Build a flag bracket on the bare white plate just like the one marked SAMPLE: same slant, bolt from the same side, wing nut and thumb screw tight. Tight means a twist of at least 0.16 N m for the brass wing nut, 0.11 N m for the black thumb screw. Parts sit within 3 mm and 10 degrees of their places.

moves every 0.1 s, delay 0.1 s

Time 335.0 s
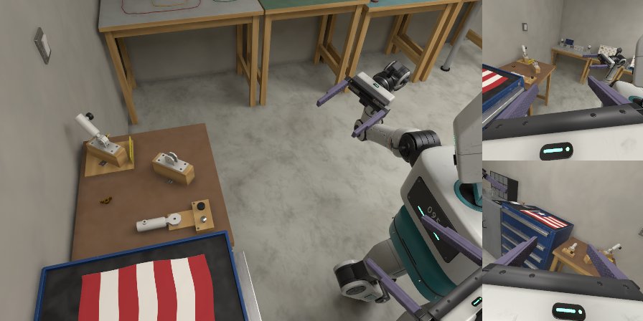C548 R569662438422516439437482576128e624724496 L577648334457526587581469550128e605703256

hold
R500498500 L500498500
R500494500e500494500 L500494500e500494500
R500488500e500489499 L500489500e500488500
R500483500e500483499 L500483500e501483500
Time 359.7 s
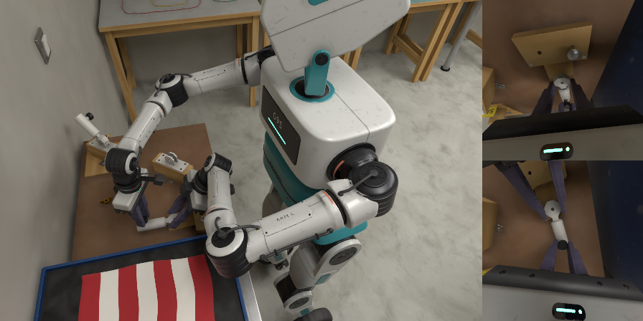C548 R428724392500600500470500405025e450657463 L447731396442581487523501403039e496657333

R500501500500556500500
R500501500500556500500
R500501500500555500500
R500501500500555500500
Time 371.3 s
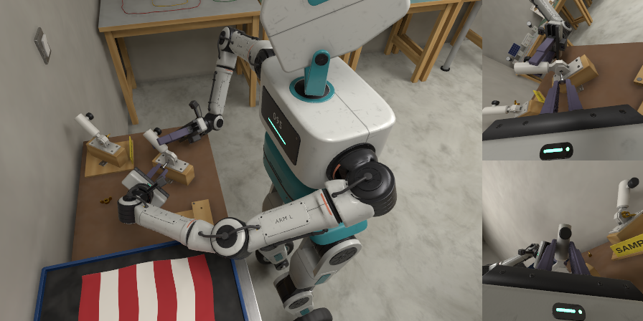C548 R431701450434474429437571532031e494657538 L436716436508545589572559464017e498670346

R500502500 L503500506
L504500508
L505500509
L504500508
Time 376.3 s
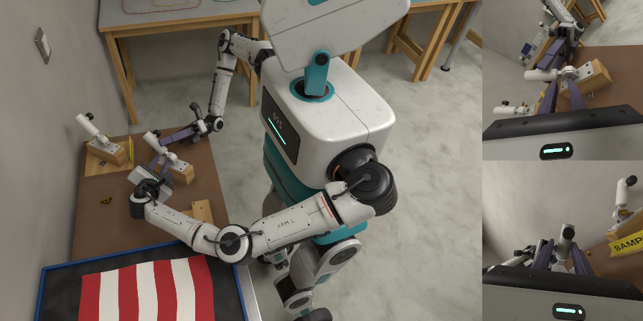C548 R431702450434474429437571532047e494658538 L435713444499537593572564475026e500674345

R501500502
R503501503 L501500501
R506503507500499500500 L500500500
R509504510501498500500 L499500497
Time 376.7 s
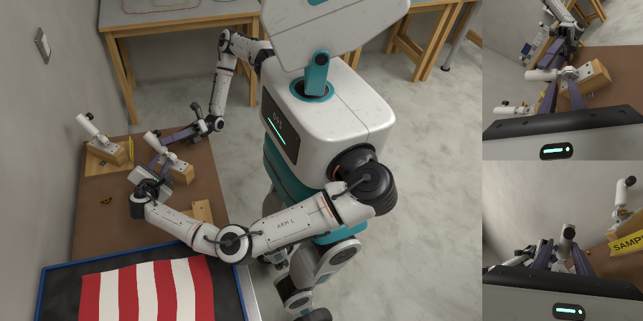C548 R432702451434474429437571532046e494658538 L435713444499537593572564475026e500674345

R510505514503497498500 L498500495
R510506517506495497500 L497500494
R508506519509492495500 L497500495499500500500
R503505521511490494500 L498501496497500499500
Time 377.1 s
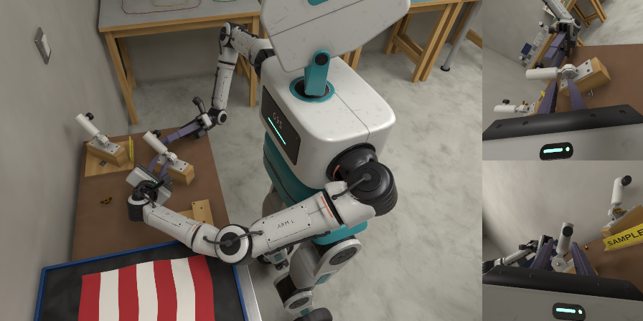C548 R436705458438481424438571533046e495653540 L434713442500537593572564475026e500674345

R497503522513489493500 L499501497496500499500
R493502523514489492500 L500501498496500499500
R489502523514489492500 L499501498496499499500
R485501521514490492500 L500501499495499499500
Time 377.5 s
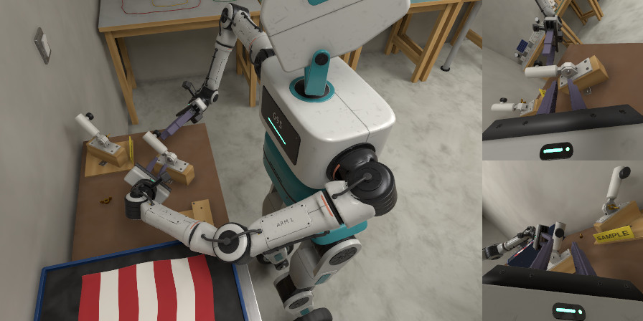C548 R435706468451504413440571537046e496638542 L434713441500542591573562471026e499672344

R482500518515491491500 L500502499495499499500
R480500515516492491500 L500501499495499498500
R478499509516493492500 L500501499495499498500
R476500503517493492500 L500501499495499499500
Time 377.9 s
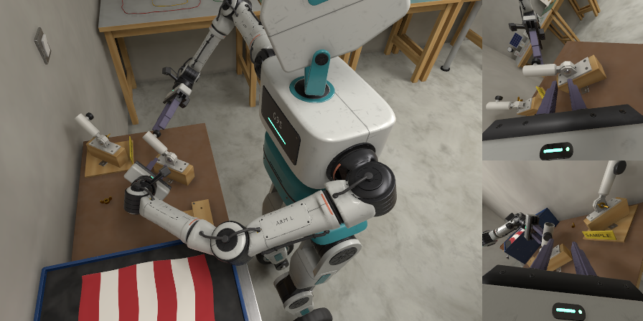C548 R427706475465529411444569545046e498629542 L434714440500549587575558468026e498669343

R476500496516494491500 L500501499496500499500
R478500490515495492500e490509497 L501501499496500499500
R480501487514496493500 L501501499496499499500
R482501486513497495500 L500500499497499499500
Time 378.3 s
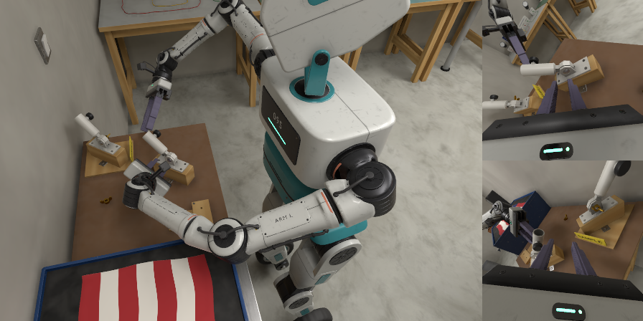C548 R417706472478553418447564555046e495630541 L434714440500555584576554465026e497666343

R484500485511498496500 L500501499497500499500
R485500486510499497500
R484501484511499497500 L500500499498499500500
R483502476512498496500 L500500498497499499500
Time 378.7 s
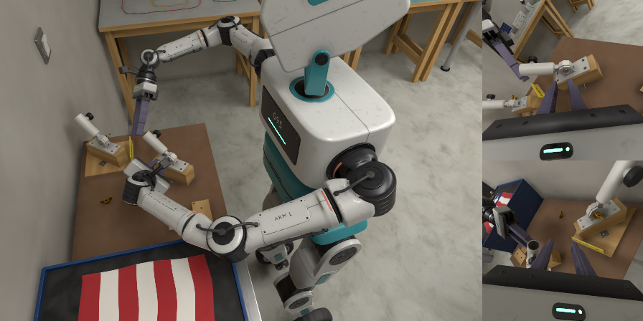C548 R410706466484566427449558563046e492648539 L434715439500558582577552463026e496664343

R481503470514498495500 L500501498496499499500
R480504464516499495500 L500502499496500499500
R479504458517499496500 L500501499496500499500
R480504454518499497500 L500500499495499499500
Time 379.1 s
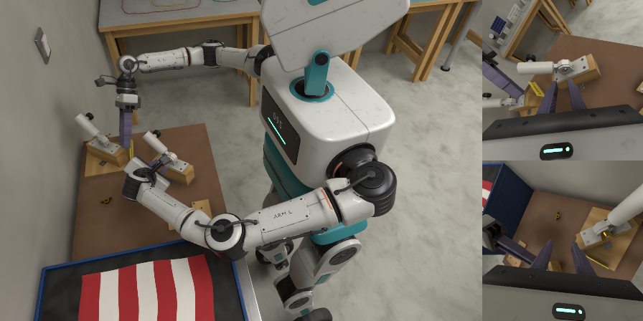C548 R402707452492581442451548573046e477663526 L434715439500562578578549461026e495662343

R481505452519499497500 L501500499495499499500
R483506453519499497500 L501501498495499499500
R485508455519499498500 L500501498495499499500
R488510460519500499500 L501501499495499498500
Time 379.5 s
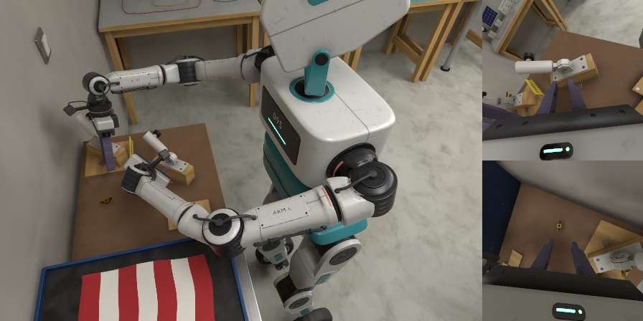C548 R394710431498594467452529583046e458663499 L434715438499568573579545459026e494658344

R491511467519500500500 L501501499495499498500
R493511476517500500500 L500500499496500499500
R495510484514500500500 L500501499496500499500
R498508492510500501500 L500501499497499499500
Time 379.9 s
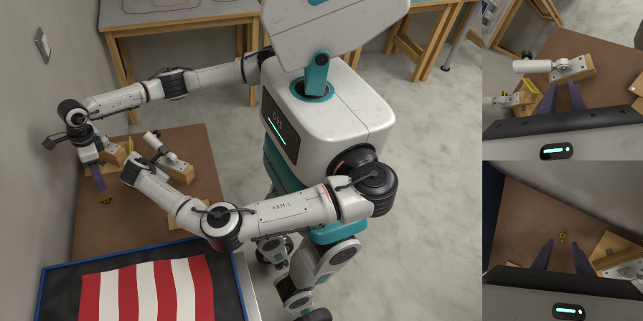C548 R390714418500600493452506587046e450656471 L434716438501573569581540457026e493655345

R499506497506500501500
R499503499503500501500 L500500500499500500500
hold
hold
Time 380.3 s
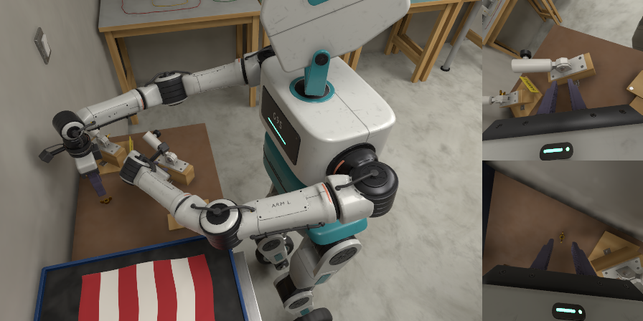C548 R390716417499600502452498588046e449654462 L434716437501574567581539456026e492654346

hold
hold
R500506500500500500482
R500513500
R500522500501499500500
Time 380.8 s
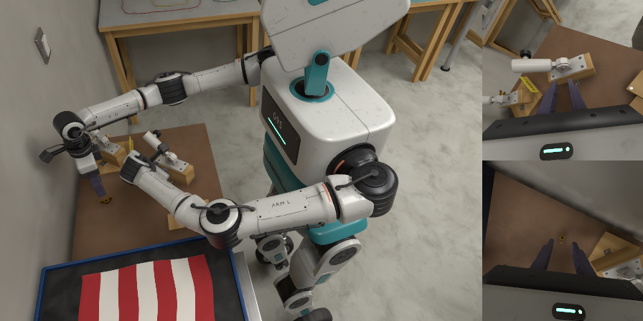C548 R390717417499600501452498588046e449654462 L434716437501574567581539456026e492654346

R500528499
R500529499500499500500
R500525500
R500516500
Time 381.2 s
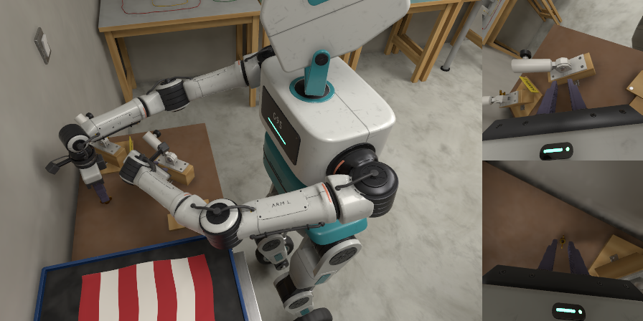C548 R390728417499600502451498587028e451658460 L434716437501574567581539456026e492654346

R500508500
hold
R500501500
hold
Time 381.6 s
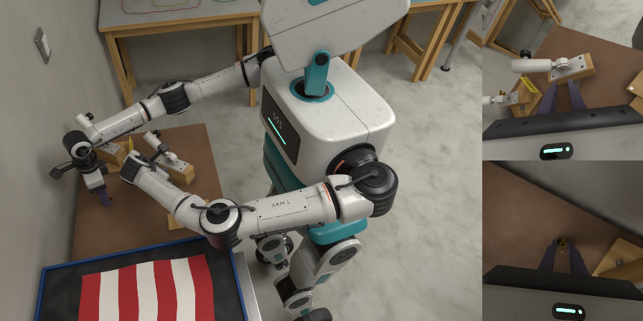C548 R390733417499600502451498587028e451660459 L434716437501574567581539456026e492654346

hold
hold
R500499500500499500472 L500500500500500500473
R500499501
hold
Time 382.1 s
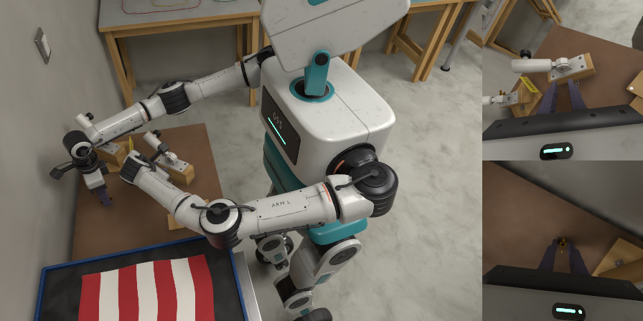C548 R390733417499600502450498586028e451660459 L434716437501574567581539456026e492654346

hold
hold
hold
R500496500
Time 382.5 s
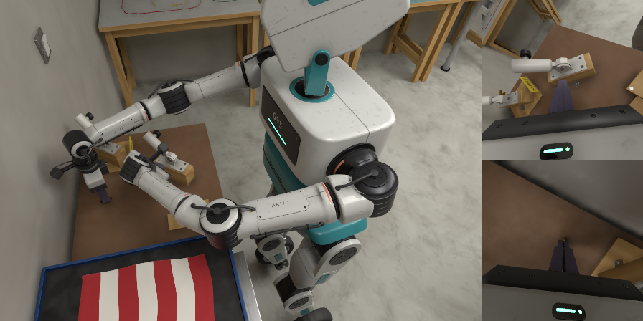C548 R390732417499600502450498586003e451660460 L434716437501574567581539456000e492654346

R500492500499500500500
R499485503495499499500 L501500500499499500500
R498479507491498498500 L501500500498499500500
R496474517487498497500 L501500500498499500500
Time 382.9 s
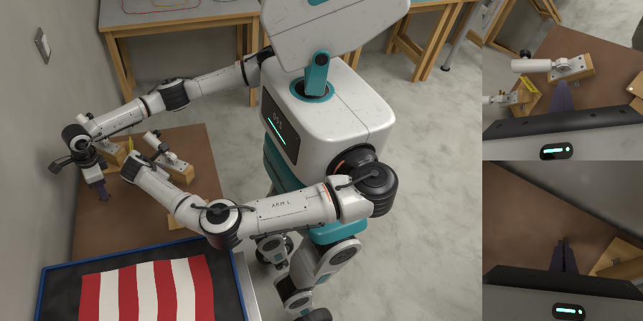C548 R390728418500600497449502586003e451659462 L435716437500575566582538456000e492654346

R494472525484497496500 L501500500498499500500
R493470534482497497500 L501499500497499500500
R494470539483497498500 L501499500
R496472544483498499500 L502500500498500500500
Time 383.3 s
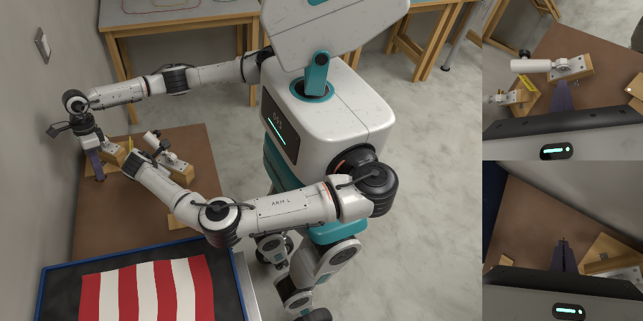C548 R387715430504596474446524581003e451658479 L435715437499577563582537456000e492652346

R498474545483498500500 L502500500498499499500
R501476547484498501500 L501499500498499499500
R505478547484498501500 L502500500498499500500
R511481546482499502500 L502500500497499500500
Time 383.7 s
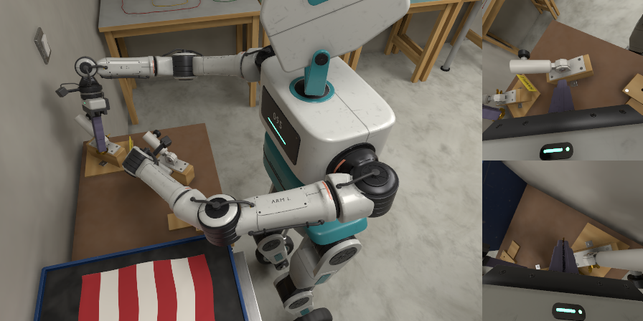C548 R387704450504587451443542570003e455657498 L436715437499579561583535456000e492651347

R517484544482500503500
R524489541482500505500 L501499500498499500500
R530493535482501506500 L501500499498499500500
R533497526483501506500 L501499500498499500500
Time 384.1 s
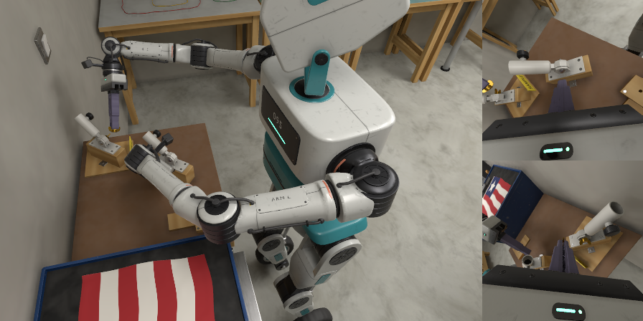C548 R395698468498571429440556557003e468660518 L436715437498581558584533457000e491649347

R535501518484501505500e547483542 L502499501498499500500
R536505510485502505500e543464538 L502500500498499500500
R535507504487502505500e533450528 L501500499498500499500
R534508501489502505500
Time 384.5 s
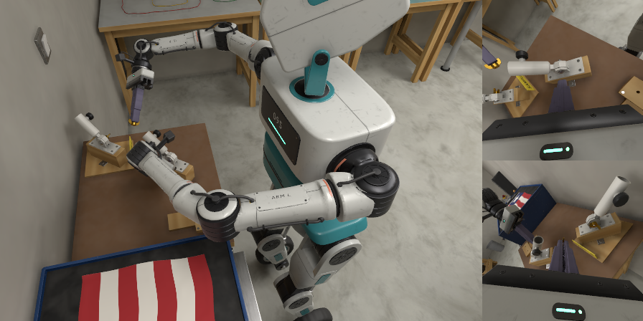C548 R410699475490553416435561546003e489652537 L437715437497583556584532456000e491647347

R535510498489503505500 L500500500499499500500
R539513494488505506500 L501500500498499500500
R541515491487506507500 L501500500498499500500
R542517487487507508500 L501500501498499500500
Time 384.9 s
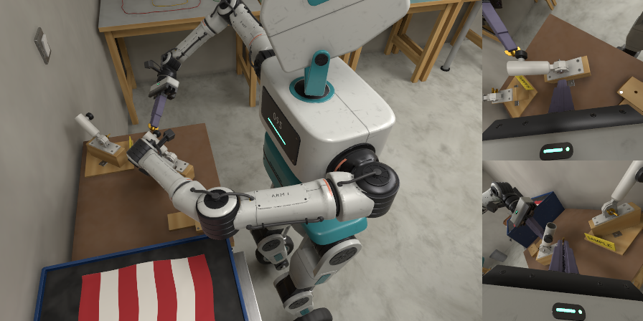C548 R427704473481537409433562540003e494630541 L437715437498584554585530456000e491646348

R541517482487507509500
R536516478487509510500 L501500501499500500500
R530514476487509510500 L501500501
R521511477489509509500 L501500502
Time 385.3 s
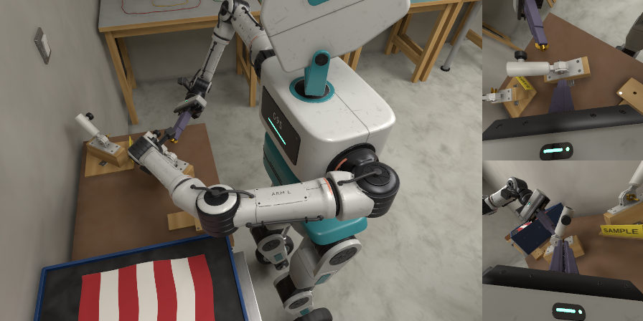C548 R443711465466515407429560536003e496632542 L437715438497585552585530457000e491645349

R512507481491508507500
R505503487494506505500 L500500501
R501501493497503503500
R499500497
